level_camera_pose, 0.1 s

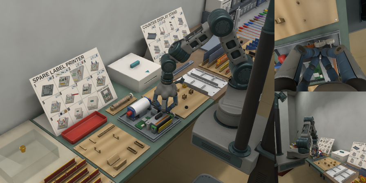R 153 1066 1370, 0 100 0, -21 0 -98, 14, tips 0 -17 157, 17 0 157, 0 16 157, -16 0 157. Base. Camera 1130, 1 58 82, 100 -2 0
R538766592500600500479500402014t500500500i500500500m500500500r500500500 B500500500

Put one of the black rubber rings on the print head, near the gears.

R538766592500600500479500402015t500499500i501500500m500501500r499500500
